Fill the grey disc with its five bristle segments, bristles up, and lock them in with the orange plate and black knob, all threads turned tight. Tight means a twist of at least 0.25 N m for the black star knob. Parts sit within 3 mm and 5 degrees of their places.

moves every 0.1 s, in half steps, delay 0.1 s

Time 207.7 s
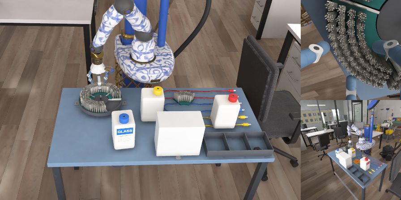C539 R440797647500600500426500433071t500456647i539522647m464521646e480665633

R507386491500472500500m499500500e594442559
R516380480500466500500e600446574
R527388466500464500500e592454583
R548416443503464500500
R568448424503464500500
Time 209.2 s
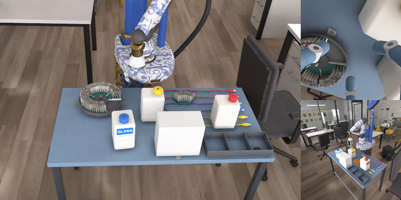C539 R500761613499600501508501400072t500456647i538522647m462522646e537652669

R630500516500462497500e529506566
R626500528500464497500e521506567
R625500538500464497500e517506569
R622500546500462497500e509508569
R616500556500462497500e501508570
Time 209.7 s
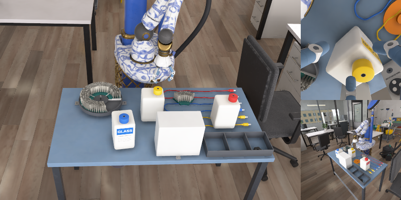C539 R534760618499600500541501409072t500456647i538522647m462522646e545655686

R609504566500464497500e496508566
R600518574500464497500e495506555
R586540576501464498500e500508538
R564576561501464498500e519514505
R542604541501462498500e542522472
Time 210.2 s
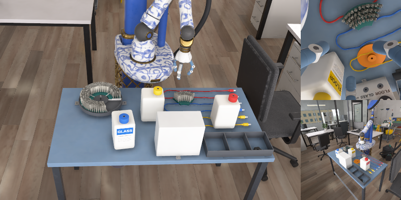C539 R564767638499600499571500430072t500456647i538522647m462522646e548658702

R524618521501464498500e560532453
R510616513501466498500e566538443
R502590507501474498500e551534449
R500558503501482498500e533524462
R500528500e515512478
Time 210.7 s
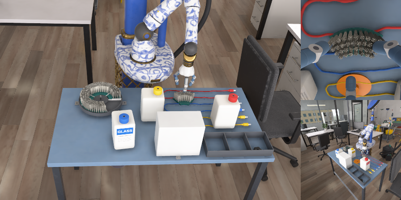C539 R568793643499600500587501451072t500456647i538522647m462522646e561666692

Re505502491
hold
R499500502
R502502501
R509516505
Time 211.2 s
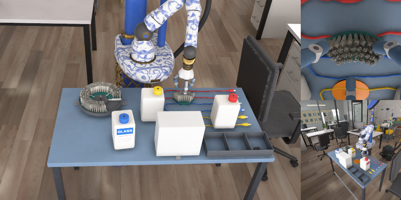C539 R568796643499600500589500454072t500456647i538522647m462522646e563668690

R515532510500502497500
R512546507e530532488
R503550502500502500500t500503500i497498500m502499500e534536483
R500538500t500508500i493495500m507496500e525528481
R500520500t500512500i489494500m510494500
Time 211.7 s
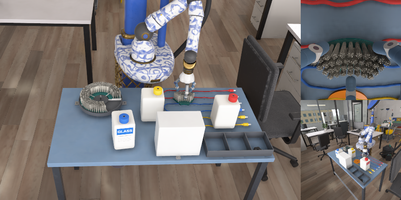C539 R571806644500600500588500453071t500456647i538522647m462522646e569674687

R500508500t500505500i496498500m504498500
R500502500t500502499i496498498m504498499
Rt500504498i493496497m508495497
Rm508495498
Rt500507499i492496498m509494498
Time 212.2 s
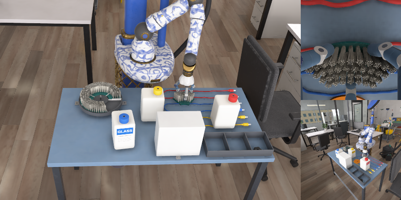C539 R571809644500600500588500453056t500464646i531517646m468518646e571676686

Rt500506499m509495498
Ri492498499
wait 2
Re491488480
R499500502e474472443
Re462464422
Re462470422
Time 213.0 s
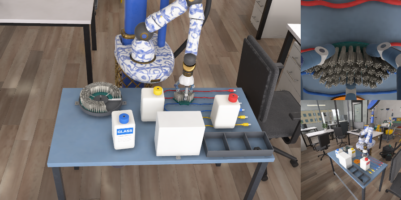C539 R571809644500600500588500453055t500465646i530516646m468519646e566671676

Re467480433
Ri492499498m509494498e471486444
Re476492453
R502500501e480494461
Re482496468
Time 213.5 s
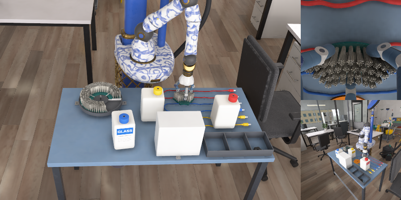C539 R571809644500600499588500453055t500465646i529517646m467518646e560668663

Re484498472
hold
Re487500477
hold
R500492500e483494486
